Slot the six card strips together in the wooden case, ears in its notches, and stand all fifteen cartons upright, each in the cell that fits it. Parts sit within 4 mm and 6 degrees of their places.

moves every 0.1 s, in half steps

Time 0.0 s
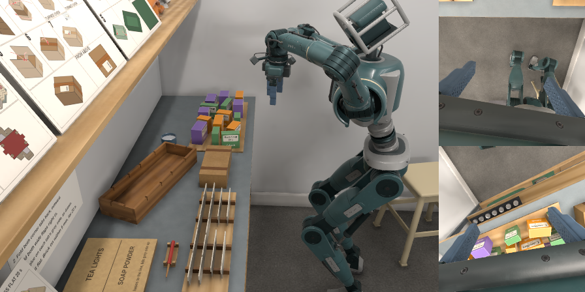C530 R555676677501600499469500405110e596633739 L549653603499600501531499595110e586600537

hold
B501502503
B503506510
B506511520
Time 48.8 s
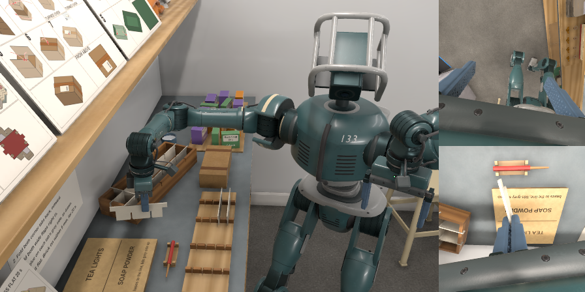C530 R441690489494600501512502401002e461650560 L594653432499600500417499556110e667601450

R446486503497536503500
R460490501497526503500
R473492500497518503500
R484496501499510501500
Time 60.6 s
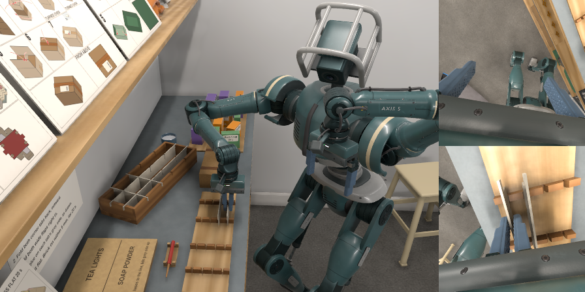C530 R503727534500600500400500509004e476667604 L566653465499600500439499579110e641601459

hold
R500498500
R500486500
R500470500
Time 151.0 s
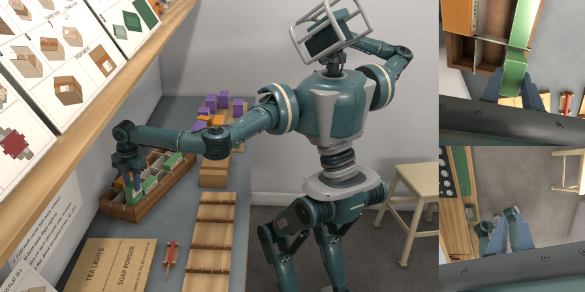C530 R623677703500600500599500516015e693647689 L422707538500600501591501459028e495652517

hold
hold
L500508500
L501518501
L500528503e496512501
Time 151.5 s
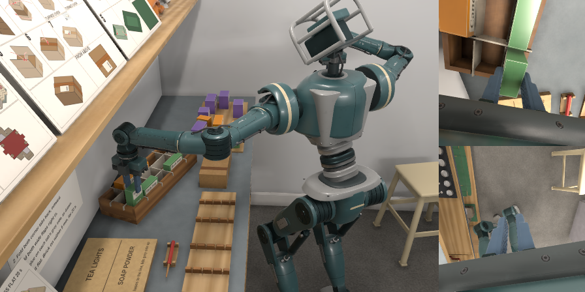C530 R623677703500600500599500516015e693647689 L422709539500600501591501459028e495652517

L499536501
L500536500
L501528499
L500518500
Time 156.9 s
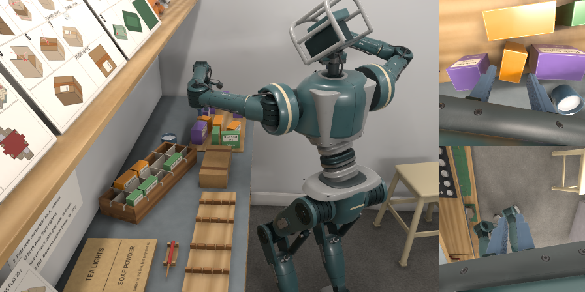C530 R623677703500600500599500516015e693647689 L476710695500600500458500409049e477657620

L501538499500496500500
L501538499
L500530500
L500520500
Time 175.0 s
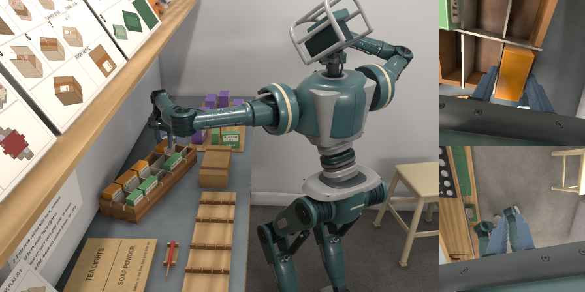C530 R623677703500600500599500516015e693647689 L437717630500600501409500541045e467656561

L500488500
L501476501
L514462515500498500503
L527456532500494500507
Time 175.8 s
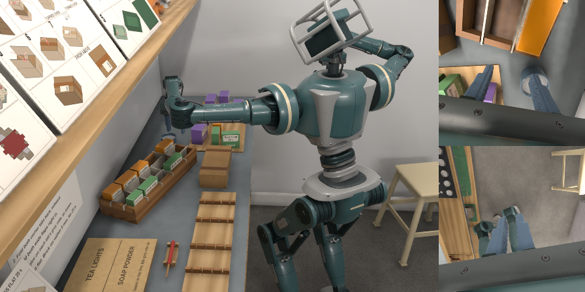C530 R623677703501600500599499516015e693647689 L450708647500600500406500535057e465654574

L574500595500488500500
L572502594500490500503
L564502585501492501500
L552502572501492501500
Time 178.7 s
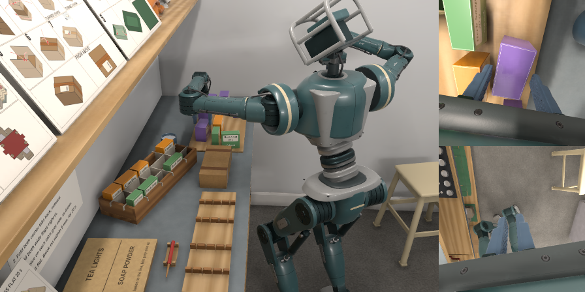C530 R623677703500600500599499516015e693647689 L475717680500600500402500522060e470657605

L500502500500500500479
hold
hold
hold
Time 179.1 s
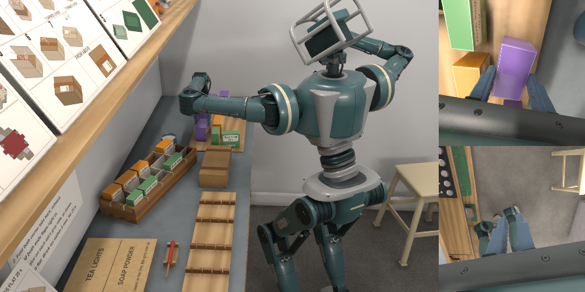C530 R623677703500600500599500516015e693647689 L475717680500600500402500522049e470657605

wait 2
L500498500
L500486500
L500470500
L500444500
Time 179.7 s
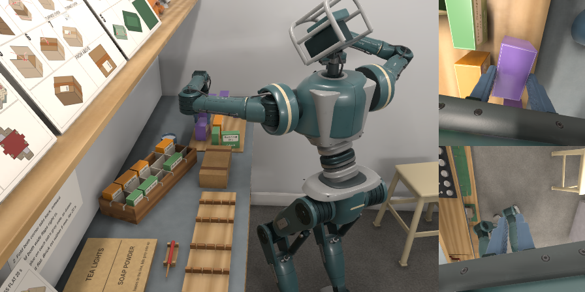C530 R623677703500600500599499516015e693647689 L475714680500600500402500522048e470656605

L499422499
L495406491e499456493
L488408475
L474432442500504500500
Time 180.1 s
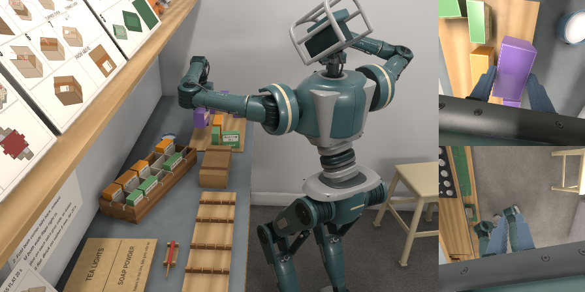C530 R623677703500600500599500516015e693647689 L474696678500600500402500522048e469649603

L459460410
L449484392499506499500
L447494386499506499500
L447500386499506499500
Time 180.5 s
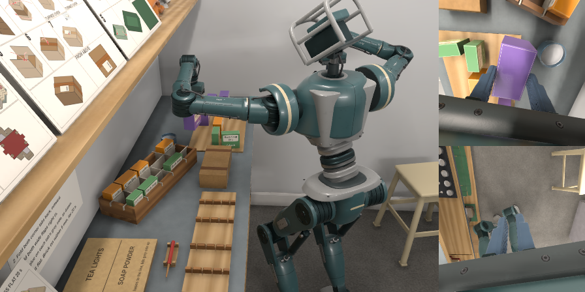C530 R623677703500600500599500516015e693647689 L464691656500600501403500526048e466649582

L445500384500506500500
L447500386500506500500
L447500386
L447500386497504500500
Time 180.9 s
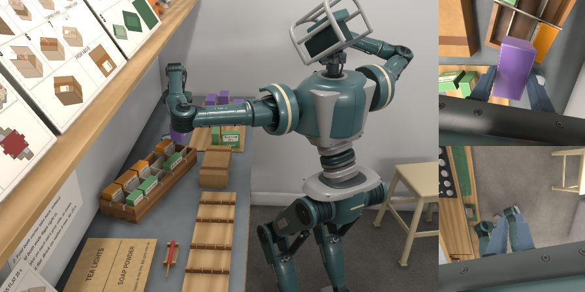C530 R623677703500600500599500516015e693647689 L453691632501600501404500530048e468652560

L447500386499506501500
L447500386500506500500
L445498384500506500500
L445498384500506500500
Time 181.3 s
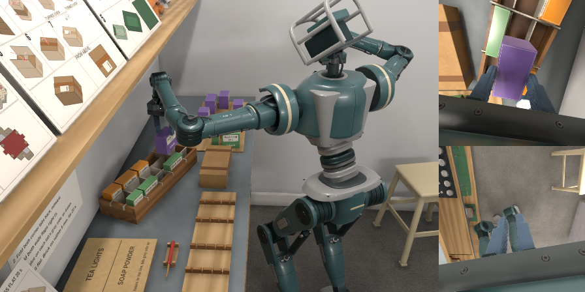C530 R623677703500600500599500516015e693647689 L441691607501600501406500534048e474655542

L447500386499506501500
L447500386497506500500e530514456
L448498387499506499500e527512464
L451500393500504500500e523502468
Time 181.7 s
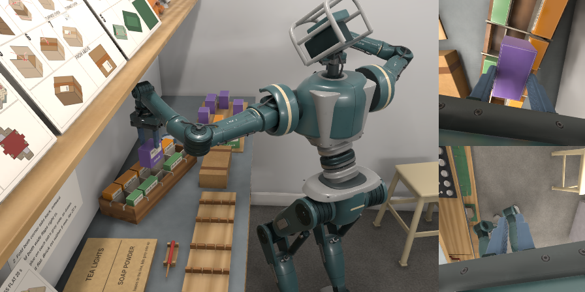C530 R623677703500600500599500516015e693647689 L430691582501600501408501538048e481657532

L455500400499504501500e520490474
L462504418499504501500e515496484
L469506439
L479512462500502500500
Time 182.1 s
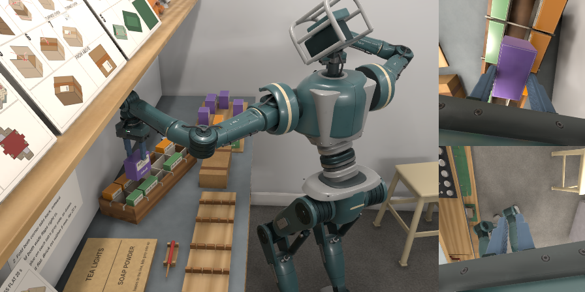C530 R623677703500600500599500516015e693647689 L422692565501600501409500540048e484656528

L491514481
L497508494
hold
L500498500
hold
L501500501
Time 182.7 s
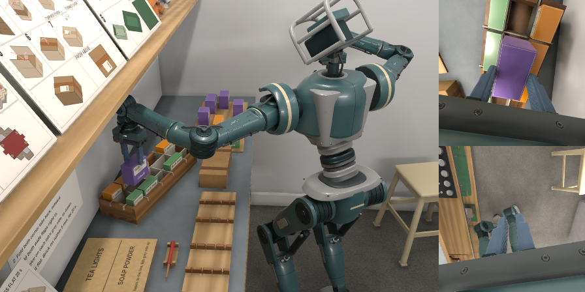C530 R623677703500600500599499516015e693647689 L420694562501600501409501541048e484656527

L501508501499500501500
L501518501
L501528501
L501532501
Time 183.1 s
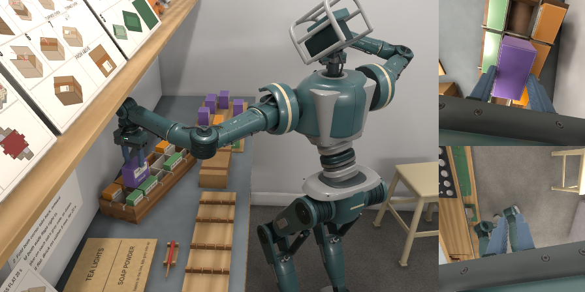C530 R623677703500600500599500516015e693647689 L420698562500600500409500541048e485656527

L501526499
L501518499
L500514500
L500512500
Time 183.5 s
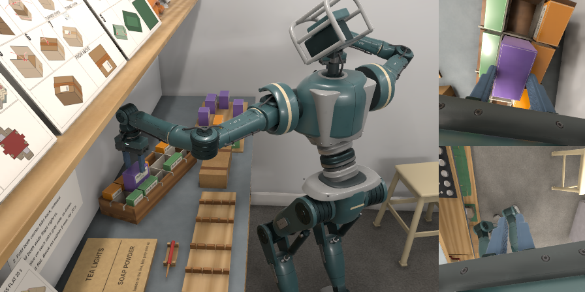C530 R623677703500600500599500516015e693647689 L421703562500600500409500541048e486656526

hold
hold
hold
L501510501
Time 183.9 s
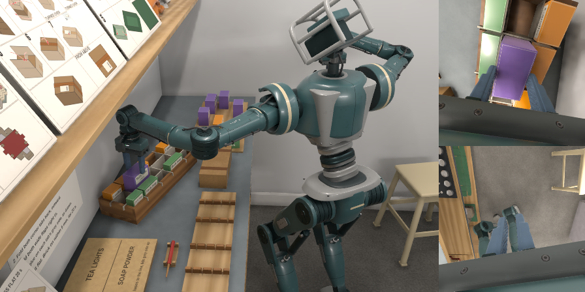C530 R623677703500600500599499516015e693647689 L421704562500600500409500541048e486656526

L501522501
L500530500
L500532500e500506500
L500524500e500508500
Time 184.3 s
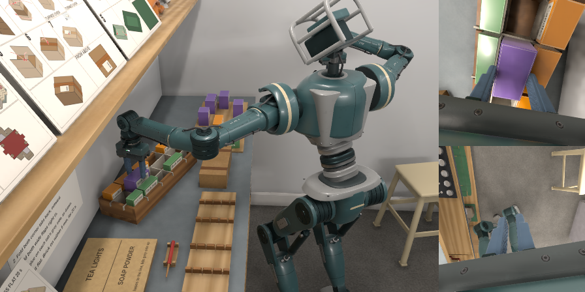C530 R623677703500600500599499516015e693647689 L421710562501600500409500541048e486657526

L500514500e500504500
L500506500e500500500
L500502500500500500510e500500500
L500500500500500500507e500500500
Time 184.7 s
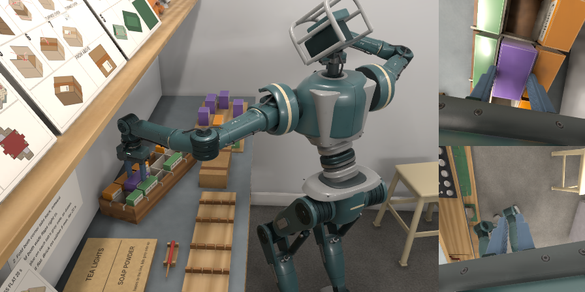C530 R623677703500600500599499516015e693647689 L421712562500600500409500541048e486657526

Le500500500
hold
L500498500
L503488503500502500500
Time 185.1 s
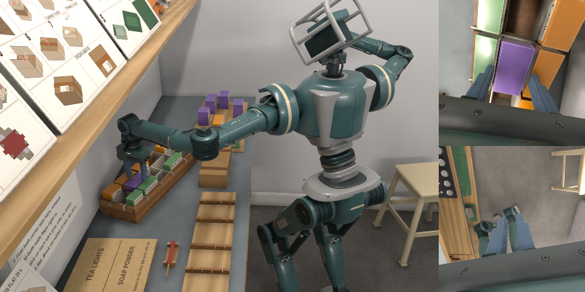C530 R623677703500600500599500516015e693647689 L421712562500600500409500541055e486657526

L509480510500504500500
L529482528500510500500
L550486552500518500500
L566494572500524500500e507504493
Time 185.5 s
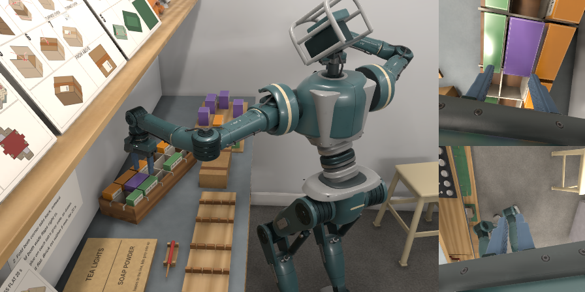C530 R623677703500600500599499516015e693647689 L428708570500600500413500550055e487657524

L577498584500528500497e503504497
L584500589500530500500e497502503
L585502590501530499500e487498515
L585502590501530499500e479500525
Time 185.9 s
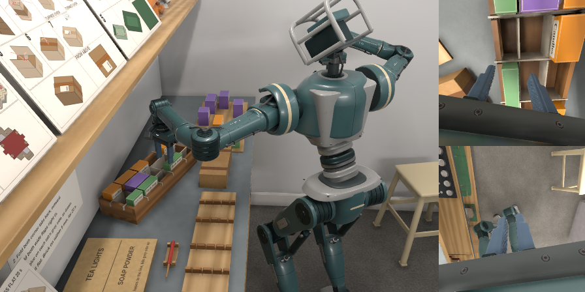C530 R623677703500600500599499516015e693647689 L446708589499600500426500567052e486657525

L584500591501532499500e473498530
L585500590501532499500e467496541
L585500590500530497497e461494549
L584500589501530499497
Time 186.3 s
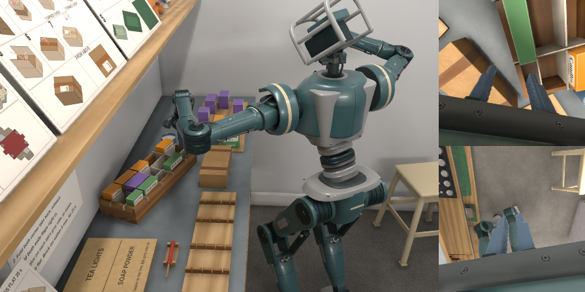C530 R623677703500600500599499516015e693647689 L464708608500600500443500582049e480657533

L583502590500530500500
L584500591500530500500
L584500591501530499500
L584500589501530499500
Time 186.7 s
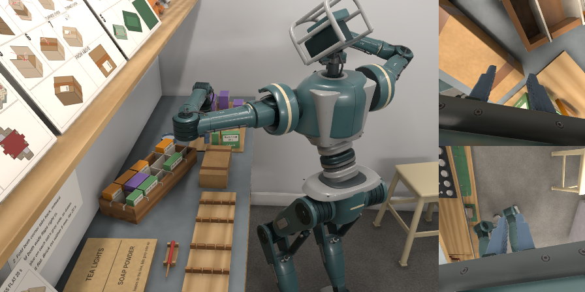C530 R623677703500600500599499516015e693647689 L482708628499600500463500593049e470655551

L584500589500530500500e471488613
L584500589500532500500e478484621
L581500588501530499497
L572502578501526499500
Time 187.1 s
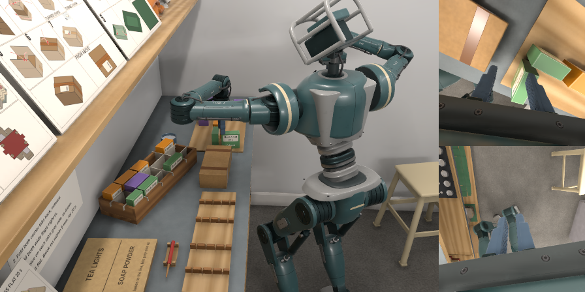C530 R623677703501600500599499516015e693647689 L499708647499600500485500599046e465652577

L561502566501522499500
L542504546500516500500
L526506525500510500500
L509504510
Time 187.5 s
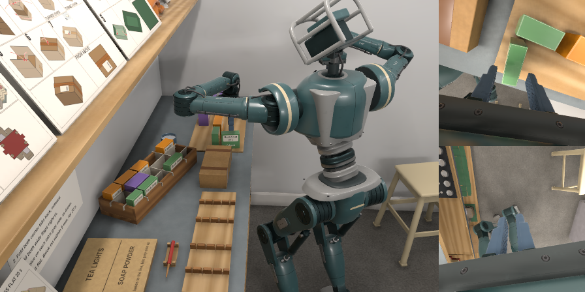C530 R623677703500600500599499516015e693647689 L507709655499600500495500600046e467652592

L503502503
hold
L500500500
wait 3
L497500500
hold
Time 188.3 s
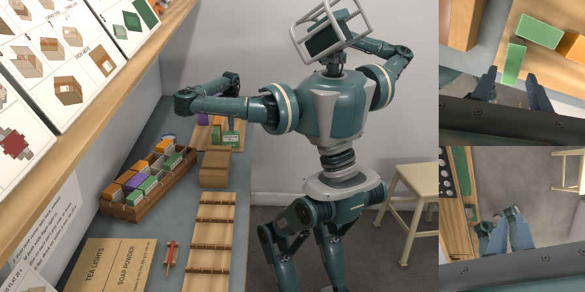C530 R623677703500600500599500516015e693647689 L507709655499600500495500600046e467652593

hold
hold
L500512500500500500495
L499528501
L499540501500498497500
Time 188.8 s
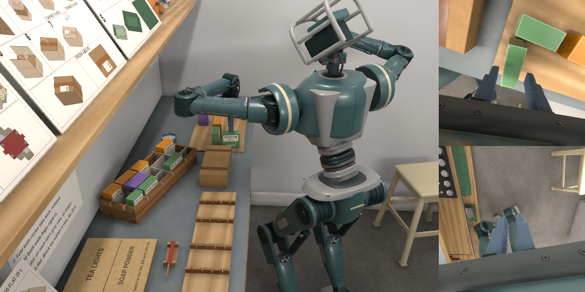C530 R623677703500600500599500516015e693647689 L507712655499600500495500600041e467653593

L499544501
L499536499
L500522500
L500510500
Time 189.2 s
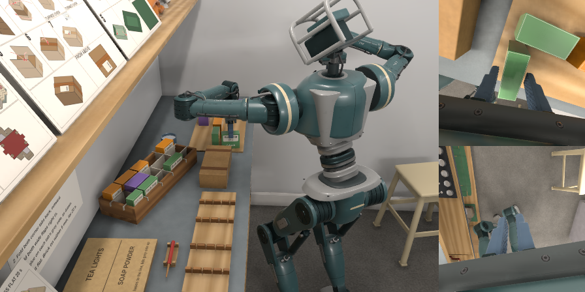C530 R623677703500600500599500516015e693647689 L507719656501600500494500600041e467656592

L500504500500500500478e501494504
L500500500
hold
hold
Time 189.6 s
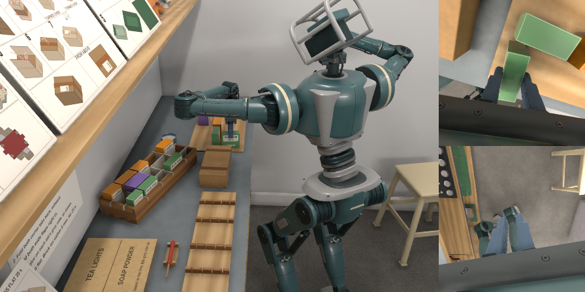C530 R623677703500600500599500516015e693647689 L507720656501600500494500600029e467655593

L500496500
L500486500
L500470500
L500444500
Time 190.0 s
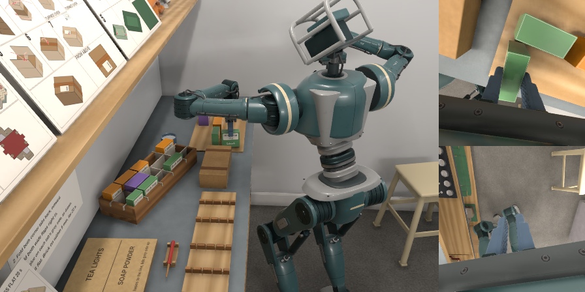C530 R623677703500600500599499516015e693647689 L507717656501600500494500600028e467654592

L499420499
L489406494500494500500
L475408482499484501500
L448436461499466501500
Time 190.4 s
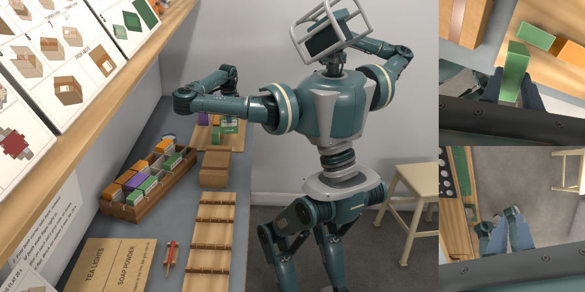C530 R623677703500600500599500516015e693647689 L504698654500600500489500599028e466649589

L422466441500450500500
L410488431500440500500
L408498430500438500500
L407500431499438501500
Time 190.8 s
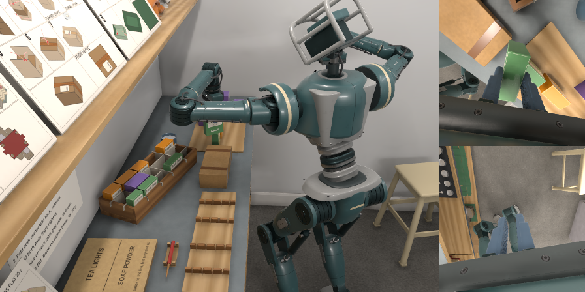C530 R623677703500600500599500516015e693647689 L486694640501600501450500587028e466650568

L407500431499440501500
L412500434500442500500
L419500439500446500500
L433502448499456501500
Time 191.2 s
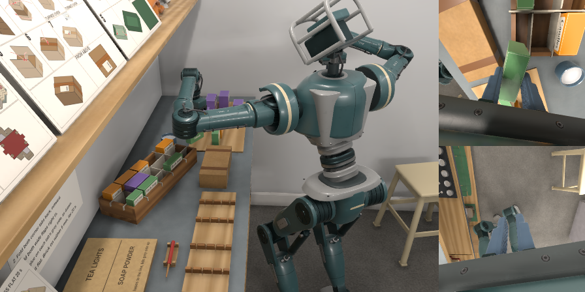C530 R623677703500600500599500516015e693647689 L468694626501600501418500558028e470653552

L447506459499466501500
L466510474500476500500
L481510485500486500500
L493508495
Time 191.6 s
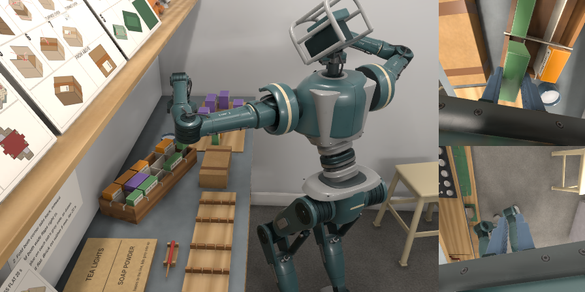C530 R623677703500600500599500516015e693647689 L459696619501600500409501541028e472654547

hold
L500500500
hold
L500498500
hold
L501498501
hold
L501500501
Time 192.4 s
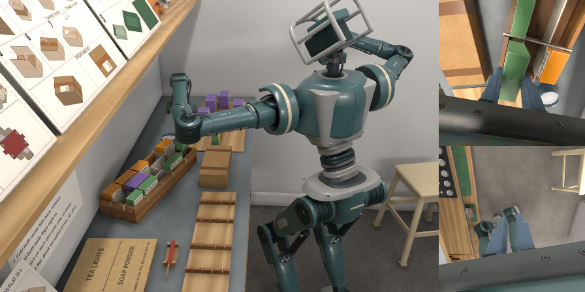C530 R623677703500600500599500516015e693647689 L459696619501600500409501541028e472654547

hold
hold
hold
L500510500
L501520499
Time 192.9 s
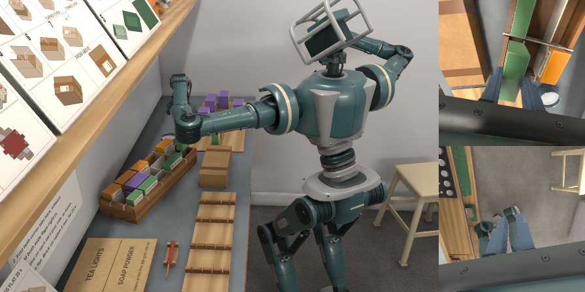C530 R623677703500600500599500516015e693647689 L459698620501600500409501541028e472654547

L500530497
L500534500
L500530500
L500522500
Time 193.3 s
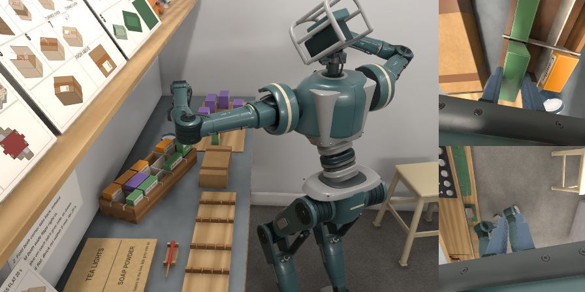C530 R623677703500600500599500516015e693647689 L459704619501600500409501541028e472654546

L500514500
L500512500
hold
hold
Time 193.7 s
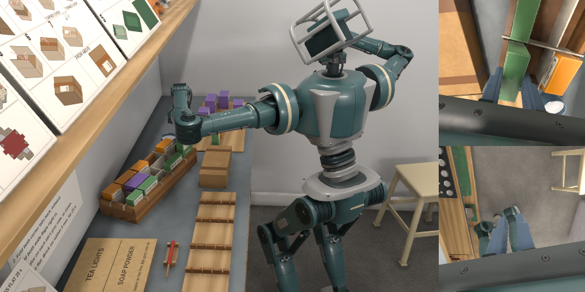C530 R623677703500600500599499516015e693647689 L459706619501600500409500541028e473654546

hold
L500508500
L500518500
L501530499
L501536501
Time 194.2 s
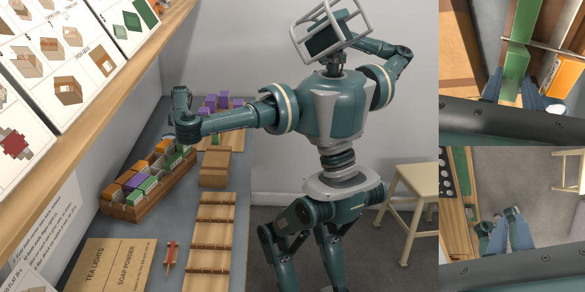C530 R623677703500600500599500516015e693647689 L459710619501600500409501541028e473655546

L500534500
L500528500
L500518500
L500512500
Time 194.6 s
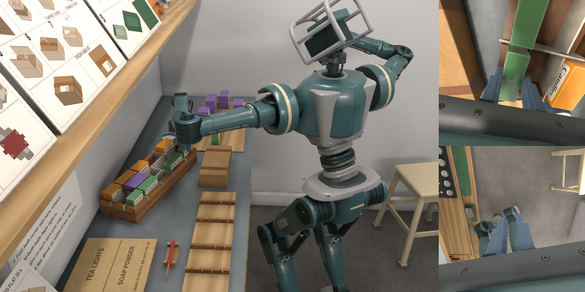C530 R623677703500600500599500516015e693647689 L459716619501600500409500541028e472655546

hold
L500502500500500500510
L500500500500500500507
hold
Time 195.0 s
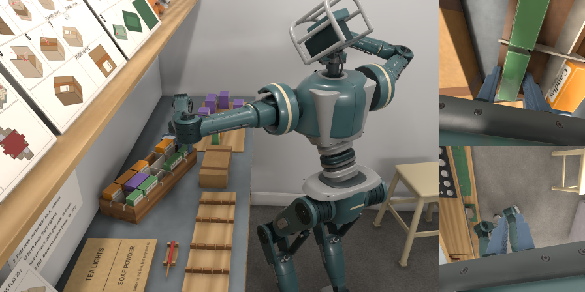C530 R623677703500600500599500516015e693647689 L459717619500600500409500541038e472655546

hold
L501498499
L501488499
L503476503
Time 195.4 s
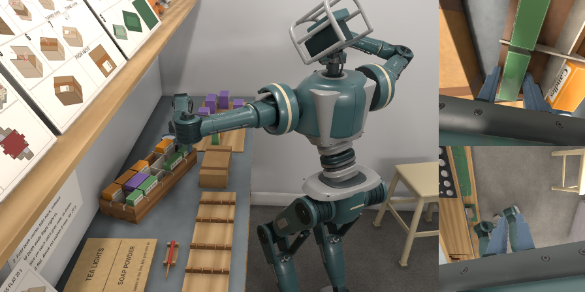C530 R623677703500600500599500516015e693647689 L459716619501600500409500541035e473655546

L509460513500498500500
L521452529500494500504
L541468557500486500500
Re499500499 L559488582500482500500e473492577
